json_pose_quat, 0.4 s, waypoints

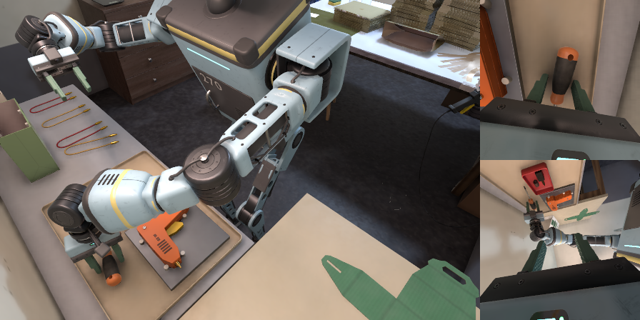R 446 -231 298, 2 87 -49, -100 2 0, 56. L 617 105 20, 4 17 -98, 97 -24 0, 46. Base. Camera 606 555 712, -50 -49 -71, -70 71 1
{"right": {"position": [0.446, -0.231, 0.298], "rotation": [0.362, -0.603, 0.617, 0.352], "gripper": 0.056}, "left": {"position": [0.617, 0.105, 0.020], "rotation": [0.054, -0.783, -0.616, -0.070], "gripper": 0.046}, "base": [0.000, 0.000, 0.000]}

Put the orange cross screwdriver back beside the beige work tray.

{"left": {"position": [0.614, 0.107, 0.051]}}
